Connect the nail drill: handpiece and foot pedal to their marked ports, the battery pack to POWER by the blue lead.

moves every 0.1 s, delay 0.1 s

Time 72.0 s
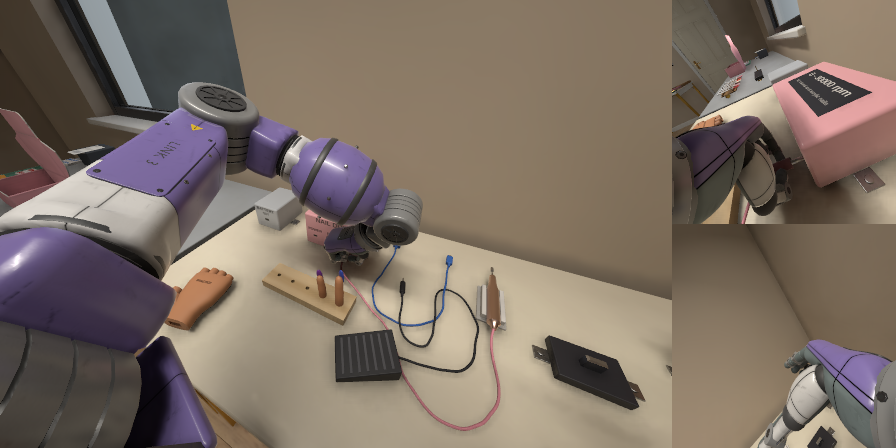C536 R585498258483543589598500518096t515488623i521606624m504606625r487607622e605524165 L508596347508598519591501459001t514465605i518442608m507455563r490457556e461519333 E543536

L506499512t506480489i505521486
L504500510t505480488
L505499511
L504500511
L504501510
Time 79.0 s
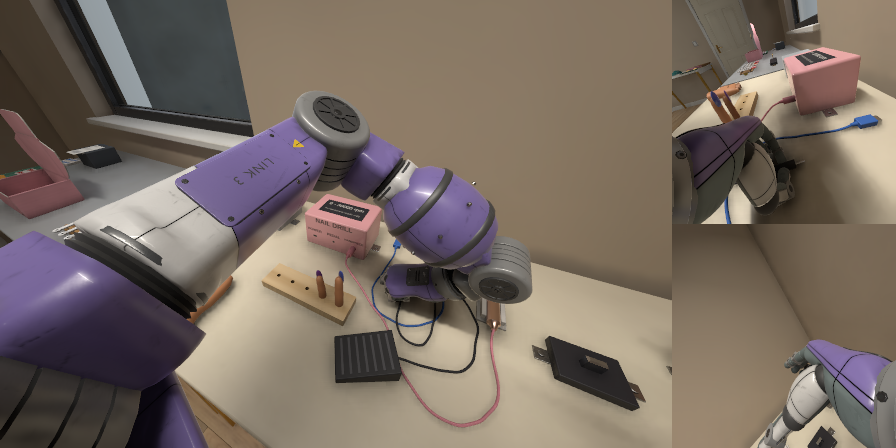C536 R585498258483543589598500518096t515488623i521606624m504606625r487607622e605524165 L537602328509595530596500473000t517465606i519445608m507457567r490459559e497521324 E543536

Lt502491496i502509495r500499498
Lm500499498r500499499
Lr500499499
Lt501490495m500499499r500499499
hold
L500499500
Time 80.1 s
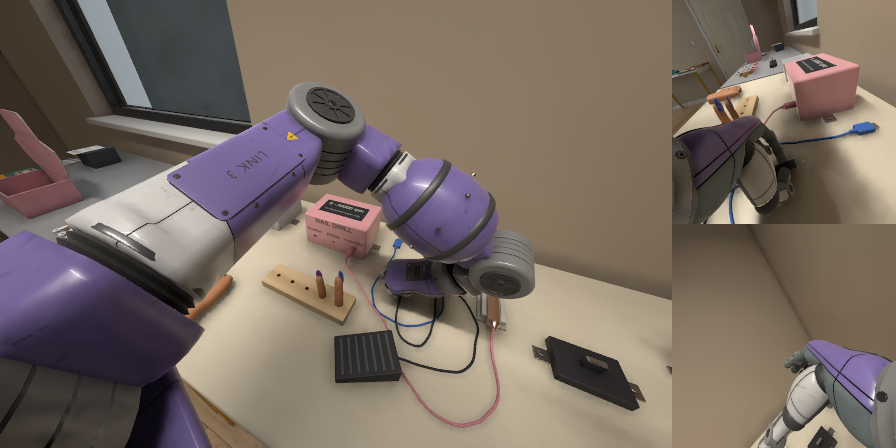C536 R585498258483543589598500518096t515488623i521606624m504606625r487607622e605524165 L536597328510594532596500472000t518465606i520445608m507455563r490457555e495518324 E543536

L478474512506504498500
L470480516507504498500
L465487519507504498500e462486508
L462493521504504499500e458489507
L461496521501504500500t502489495i501511494
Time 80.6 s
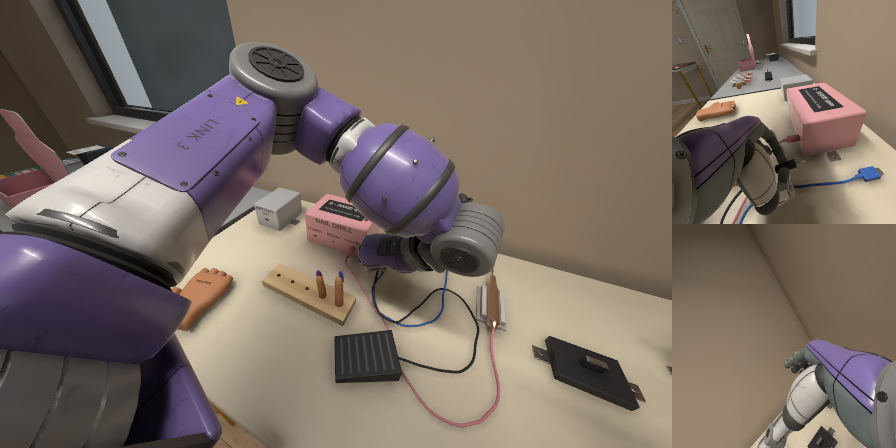C536 R585498258483543589598500519096t515488623i521606624m504606625r487607622e605524165 L523585336516590541594499465000t518465606i520445608m507455563r490457555e480509328 E543536

L460499519497504502500t502490495i501510494e449505507
L459502518494503503500t502488494i501512493e445514506
L461507517492502504500t502486492i502514491e448522504
L465511515491502504500i500513491e454523501
L474516510494501503500t502490495i499510494r500499500e472516499
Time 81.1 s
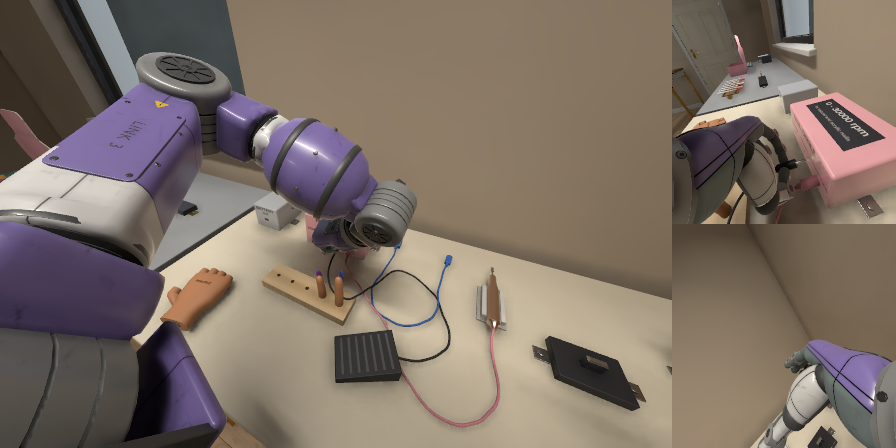C536 R585498258483543589598500519096t515488623i521606624m504606625r487607622e605524165 L502585346516593534591499459000t518465606i521445608m507455563r490457555e452513331 E543536

L483520506497499502500i501509494e487512500
L492519502i502509495e499508501
L497514500500499500500
L499507500
Li499510494
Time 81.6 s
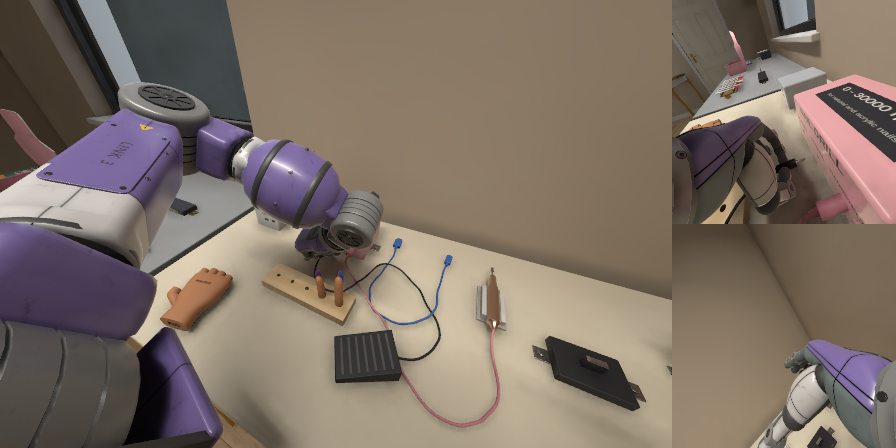C536 R585498258483543589598500518096t515488623i521606624m504606625r487607622e605524165 L493594348513595528591500459000t519465606i522445608m507455563r490456555e444519331 E543536

hold
hold
hold
hold
L501500502498500501500
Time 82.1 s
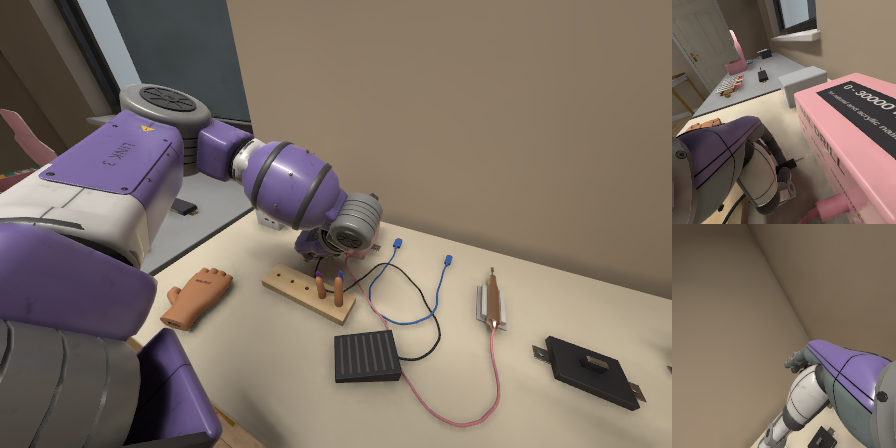C536 R585498258483543589598500518096t515488623i521606624m504606625r487607622e605524165 L493595349513595528591500459000t519465606i519445608m507455563r490456555e444519331 E543536

L503501505495499502500
L503501507494499503500
L503501508494500504500
L502501506
L502500503498500501500
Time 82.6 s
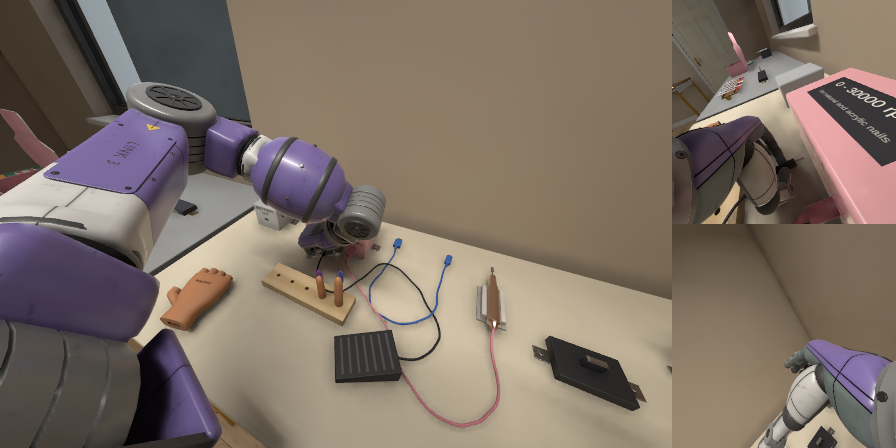C536 R585498258483543589598500518096t515488623i521606624m504606625r487607622e605524165 L494595351508598521592501460000t519465606i519445608m507455563r490456555e447519331 E543536

hold
hold
hold
L501499500503504498500
L501499501504507498500
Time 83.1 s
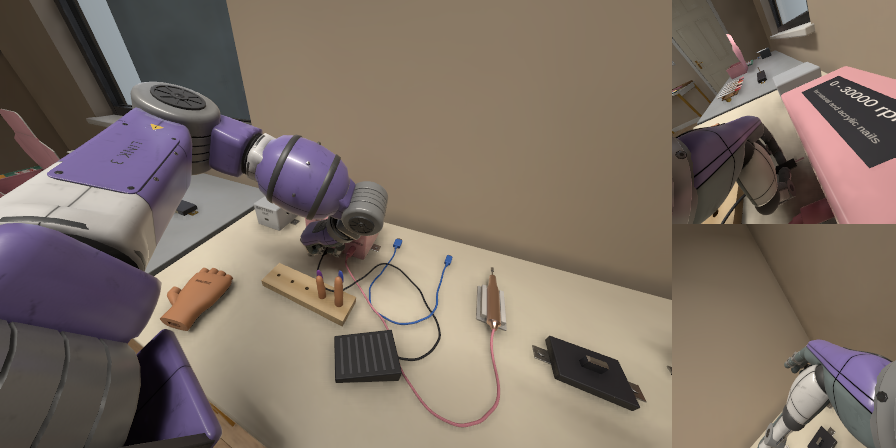C536 R585498258483543589598500518096t515488623i521606624m504606625r487607622e605524165 L495595352507598519592501460000t519465606i519445608m507455563r490456555e448518331 E543536

L501499501503506498500
hold
hold
hold
hold
L501500501
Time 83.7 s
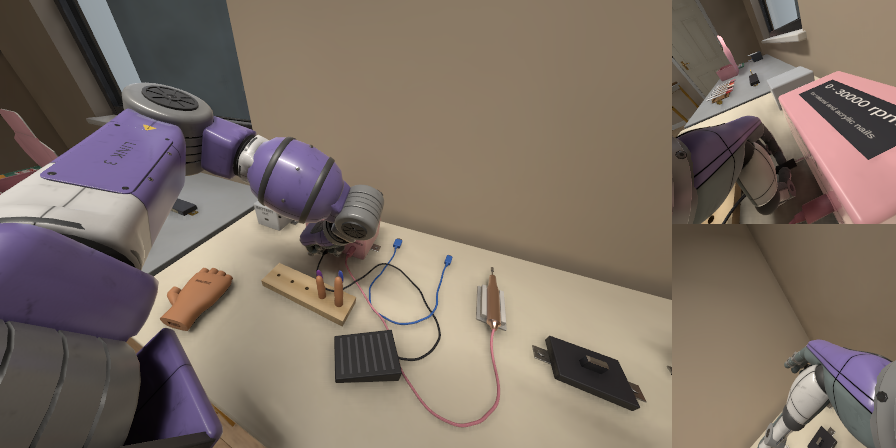C536 R585498258483543589598500518096t515488623i521606624m504606625r487607622e605524165 L495595352512597522588500453000t519465606i519445608m507455563r490456555e445519331 E543536

L501500502
L501500502
L501500502
L501500502
L501500502
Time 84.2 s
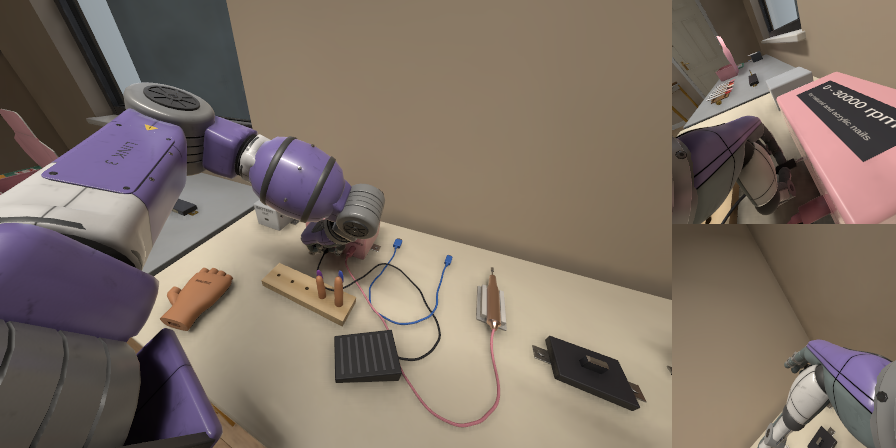C536 R585498258483543589598500518096t515488623i521606624m504606625r487607622e605524165 L496595353512597522588500453000t519465606i519445608m507455563r490456555e446519331 E543536

L501500502
hold
Li502510493
Lt502487493i503512492
Lt502485492i503515490
Lt502482489i503517487
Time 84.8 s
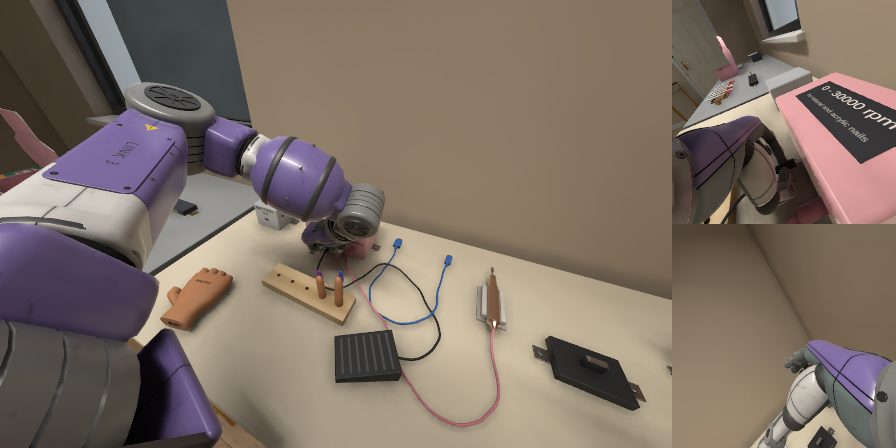C536 R585498258483543589598500518096t515488623i521606624m504606625r487607622e605524165 L496595354512597522589500453000t518465606i519445608m507455563r490456555e446519331 E543536

L500500501t502484491i504515490
Lt502482489i504517488
L500500502t502480488i504519486
L501500503t503479487i505520485
hold
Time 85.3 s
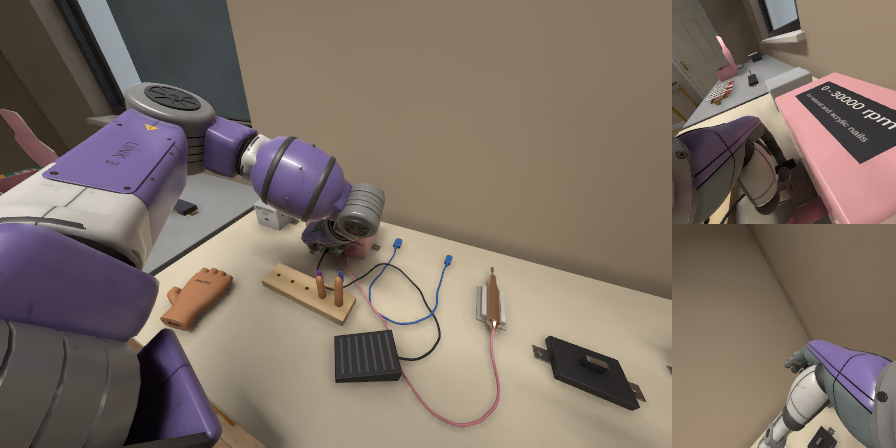C536 R585498258483543589598500518096t515488623i521606624m504606625r487607622e605524165 L496595354512597522588500453000t518465606i519445608m507455563r490456555e446519331 E543536

L502500503
L502500504
L502500504
hold
hold
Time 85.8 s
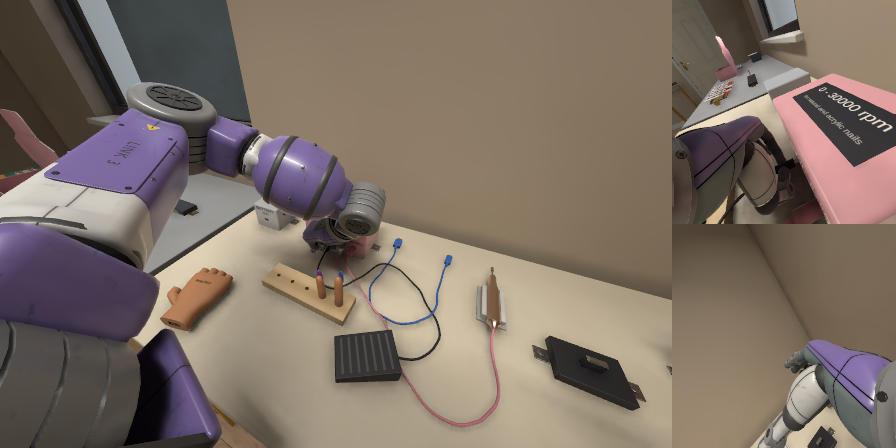C536 R585498258483543589598500518096t515488623i521606624m504606625r487607622e605524165 L497595355512597522588500453000t518465606i519445608m507455563r490456555e447519331 E543536

hold
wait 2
L500500502
L500500502500500501500
L501500504500499501500
L502500506500497500500
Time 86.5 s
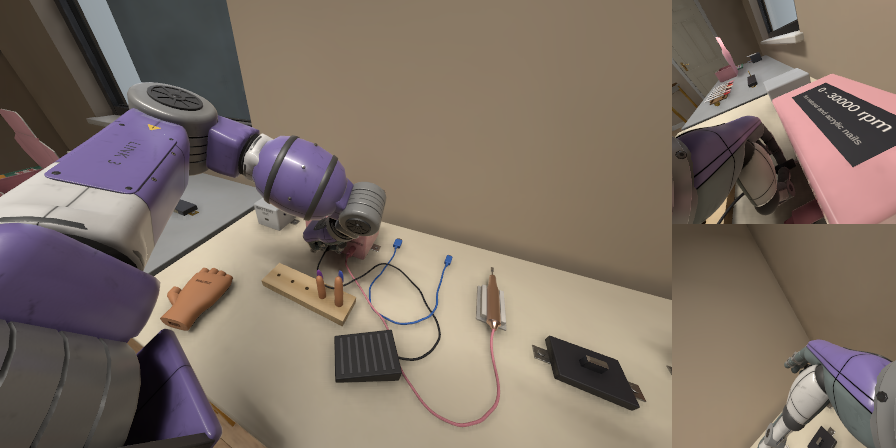C536 R585498258483543589598500518096t515488623i521606624m504606625r487607622e605524165 L497595355511597522588501453000t518465606i519445608m507455563r490456555e447519331 E543536

L504499507500495500500
L505499508500495500500
L505500510
L505500511500498499500
L504500509
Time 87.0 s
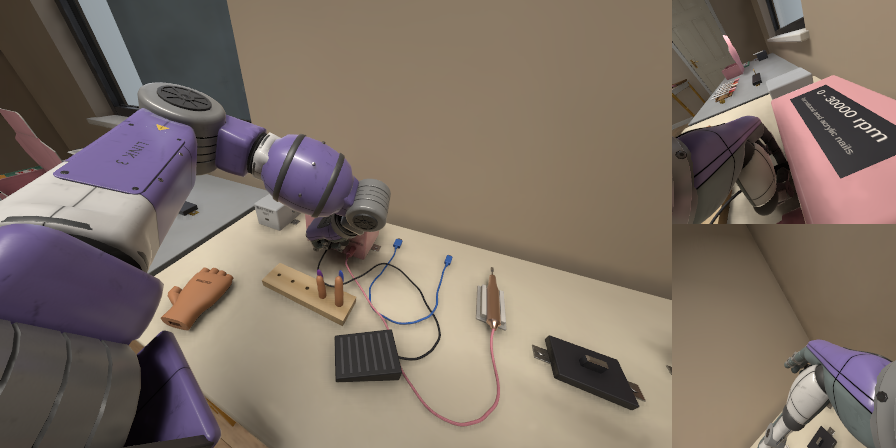C536 R585498258483543589598500518096t515488623i521606624m504606625r487607622e605524165 L498595357509597522591501459000t516465606i519445608m507455563r490456555e450519332 E543536

L505499510
hold
hold
hold
L502500504t503489494i502511493
L500500501t501500500i500501500
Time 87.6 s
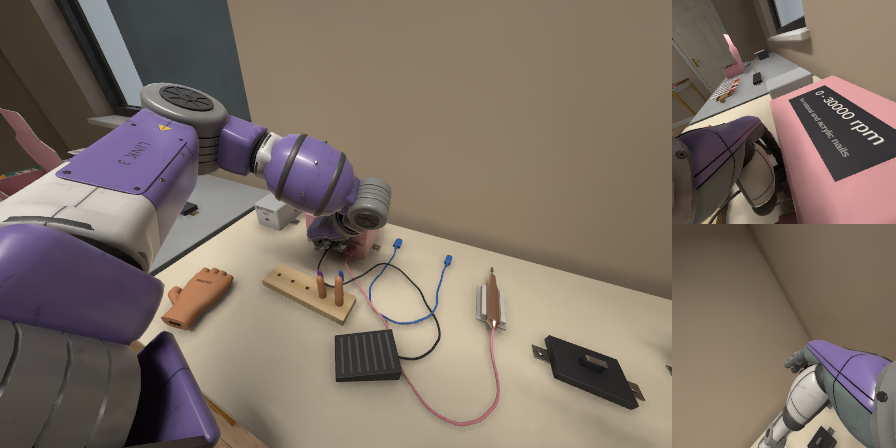C536 R585498258483543589598500518096t515488623i521606624m504606625r487607622e605524165 L498595358509597522592500460000t514464605i519445608m507455563r490456555e450519332 E543536

L500500501t500501500i500499500
Lt500502500i498499500
Lt500503500i499499500
L500500501t500503500i499498500
Lt501507501i498491499m500501504r500502504
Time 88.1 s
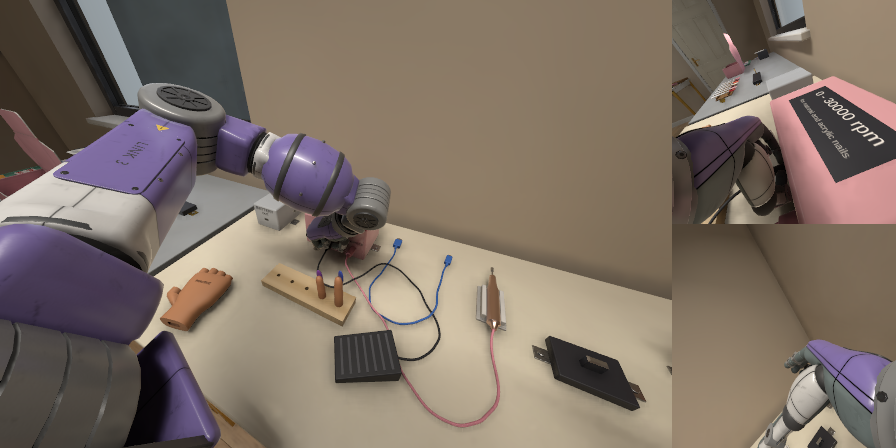C536 R585498258483543589598500518096t515488623i521606624m504606625r487607622e605524165 L498595357510597523592500460003t514467606i519443609m507455563r490456555e449519332 E543536

Lt503506501m500502507r500501505
Lt503503500i499495499m500501509r500501505
L500498499t502499500i500499500r500501505
L500490497501500500500t501498500m499499504r500501505
L502483494502500500500m499500503r500502504
